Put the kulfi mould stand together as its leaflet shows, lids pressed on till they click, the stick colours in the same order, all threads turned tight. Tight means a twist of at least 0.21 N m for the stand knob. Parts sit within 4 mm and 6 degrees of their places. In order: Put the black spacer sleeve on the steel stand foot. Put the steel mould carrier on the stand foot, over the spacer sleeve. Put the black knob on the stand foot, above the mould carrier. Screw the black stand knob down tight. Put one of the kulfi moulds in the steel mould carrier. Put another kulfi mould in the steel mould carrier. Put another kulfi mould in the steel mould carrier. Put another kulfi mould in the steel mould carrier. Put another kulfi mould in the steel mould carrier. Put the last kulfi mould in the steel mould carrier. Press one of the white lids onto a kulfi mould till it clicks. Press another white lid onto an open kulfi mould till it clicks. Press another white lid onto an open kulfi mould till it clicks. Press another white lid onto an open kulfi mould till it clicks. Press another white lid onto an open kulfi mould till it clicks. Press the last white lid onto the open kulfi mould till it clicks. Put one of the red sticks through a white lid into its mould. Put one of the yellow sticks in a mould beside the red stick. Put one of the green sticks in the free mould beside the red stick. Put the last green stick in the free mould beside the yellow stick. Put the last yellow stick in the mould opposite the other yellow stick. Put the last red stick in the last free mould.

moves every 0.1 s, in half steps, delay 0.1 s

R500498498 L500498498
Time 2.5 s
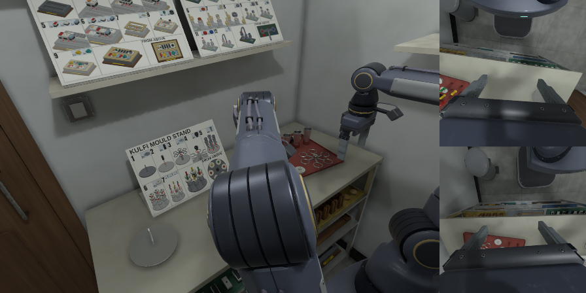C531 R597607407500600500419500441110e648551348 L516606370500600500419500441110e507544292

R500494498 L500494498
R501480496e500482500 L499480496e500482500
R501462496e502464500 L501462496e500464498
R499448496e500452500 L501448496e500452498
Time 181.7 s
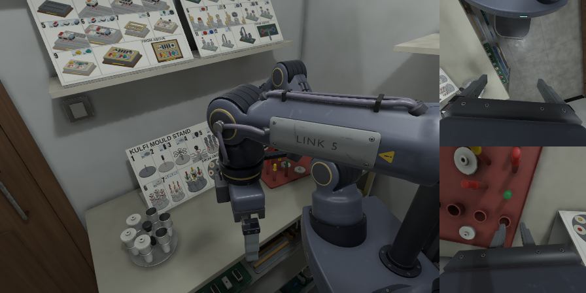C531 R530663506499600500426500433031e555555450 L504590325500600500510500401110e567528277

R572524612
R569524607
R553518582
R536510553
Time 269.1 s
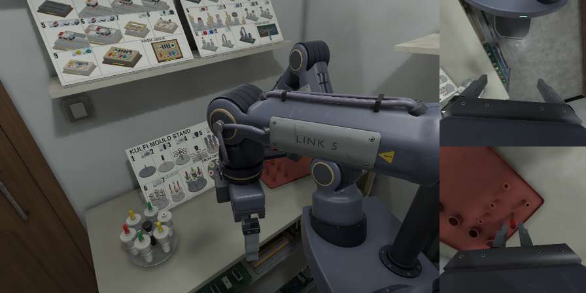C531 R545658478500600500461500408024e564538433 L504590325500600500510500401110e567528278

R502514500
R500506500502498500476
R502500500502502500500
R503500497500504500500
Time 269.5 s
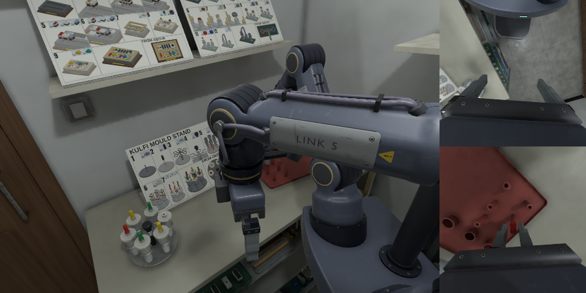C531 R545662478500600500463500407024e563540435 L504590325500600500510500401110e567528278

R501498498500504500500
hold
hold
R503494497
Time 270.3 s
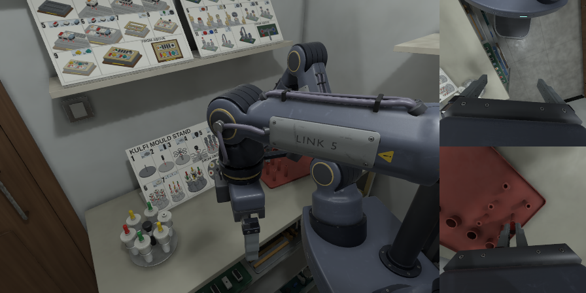C531 R545658478500600500461500408011e564538433 L504590325500600500510500401110e567528278

R466386471
R431416445
R403448423
R393474415
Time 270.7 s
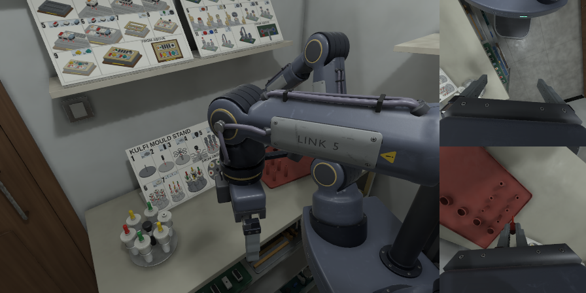C531 R538637473500600501461501408011e572531420 L504590325500600500510500401110e567528278

R385488408
R386492410
R386494410
R386494410
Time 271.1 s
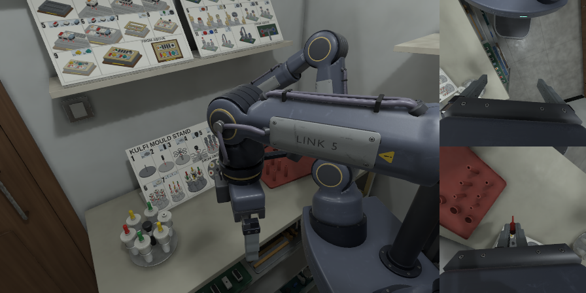C531 R515633456500600501461501408011e570531421 L504590325500600500510500401110e567528278

R386494410e443522528
R388494412
R388494412
R388492412
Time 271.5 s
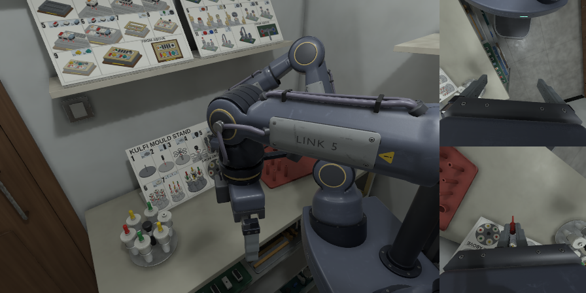C531 R491632438501600501461501408011e558535426 L504590325500600500510500401110e567528278

R388492412
R388494412
R385494408
R388494410
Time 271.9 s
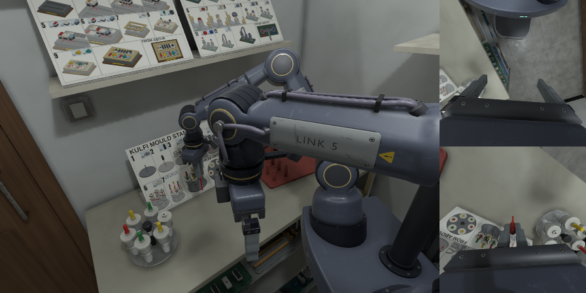C531 R468631420501600500461501408011e540542425 L504590325500600500510500401110e567528277

R393494415
R398494420
R421494437
R448496457
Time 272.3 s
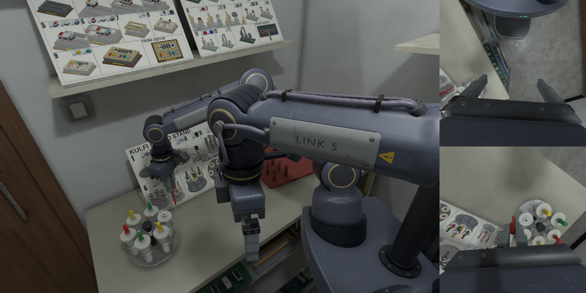C531 R445630402501600500461501408011e520553416 L504590325500600500510500401110e567528277

R477496481
hold
R502498500
hold
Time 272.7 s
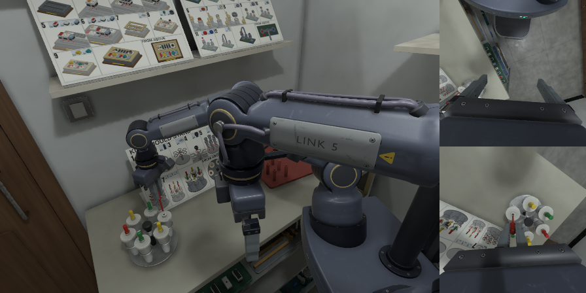C531 R438630397500600500461500408011e514558412 L504590325500600500510500401110e567528277

R502500500
R502508500500500502500
R504518499
R504522499502500501500
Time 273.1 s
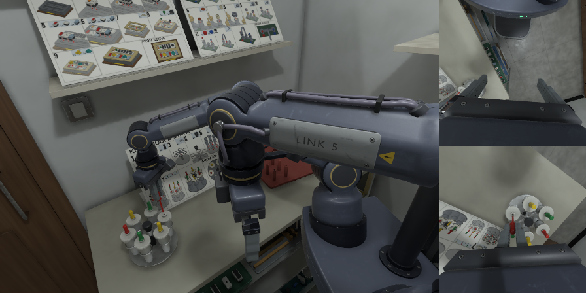C531 R438631397499600501461500408011e514558412 L504590325500600500510500401110e567528277

R502522500
R501534498500500502500
R504548499
R504556499
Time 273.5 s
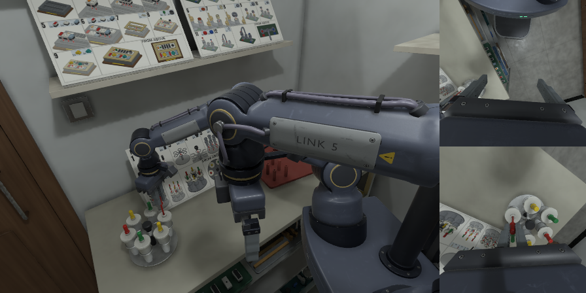C531 R438638396499600501461501408011e513559412 L504590325500600500510500401110e567528277

R502554500e485524508
R502542500
R502528500
hold
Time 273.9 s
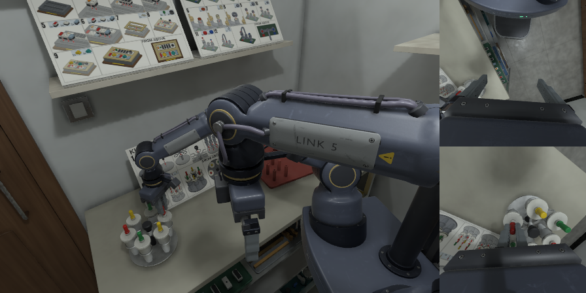C531 R438648397499600501461501408011e511562413 L504590325500600500510500401110e567528277

R502502500
hold
hold
R502498500500500500513
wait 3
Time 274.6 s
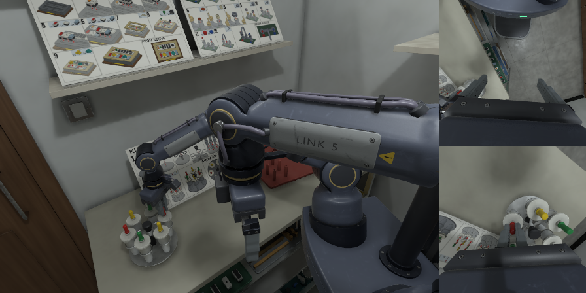C531 R438649397499600501461500408011e511563413 L504590325500600500510500401110e567528277

hold
R501494498
R501480498
R504458499500500500540
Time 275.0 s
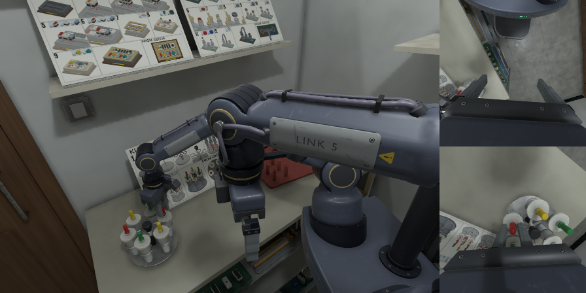C531 R438649397499600501461501408024e511563413 L504590325500600500510500401110e567528277

R511426495500500500540
R520400491500500500532
R537388483
R550394478498500499500
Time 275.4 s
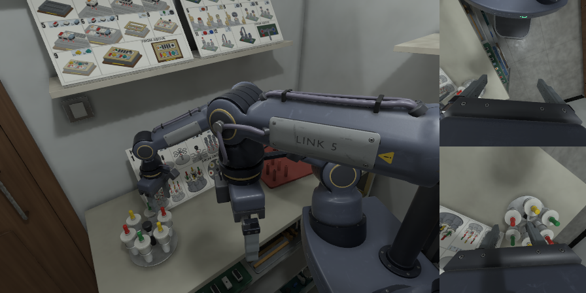C531 R440636396499600501461500408067e515557413 L504590325500600500510500401110e567528277

R548422478
R532452486
R517478492500500498500
hold
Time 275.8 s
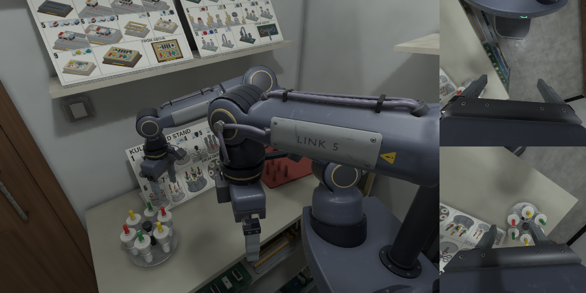C531 R448619392499600500461500408070e523548412 L504590325500600500510500401110e567528277

hold
hold
hold
hold
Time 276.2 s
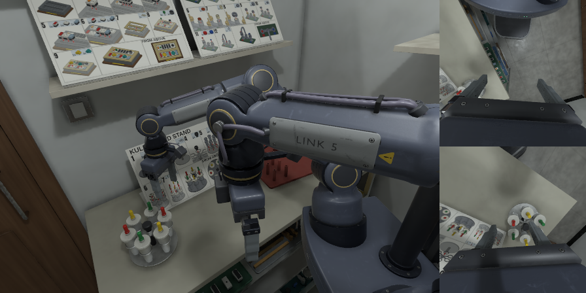C531 R448618392500600500461500408070e524548412 L504590325500600500510500401110e567528277

hold
R502498500
hold
hold
